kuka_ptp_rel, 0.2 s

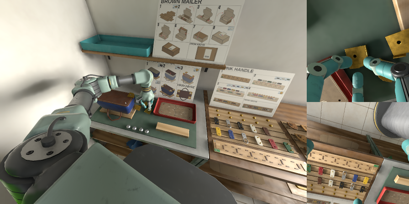R joints 112 72 -81 127 -120 140 95, 329 -348 1117, 0 0 -100, 0 100 0, 142, tips 0 -82 147, 71 41 147, -71 41 147. L joints 66 53 -73 97 114 -108 5, 485 315 855, -5 -5 -100, -33 94 -4, 22, tips 0 19 147, 16 -10 147, -16 -9 147. Torso joints 371. Base. Camera 94 40 1406, 59 35 -72, 50 -86 0

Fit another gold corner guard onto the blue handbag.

L: PTP_REL {A1 -0.96, A2 -0.27, A3 0.45, A4 -0.10, A5 -0.82, A6 0.32, A7 -0.13}
L: GRIP(22.2)
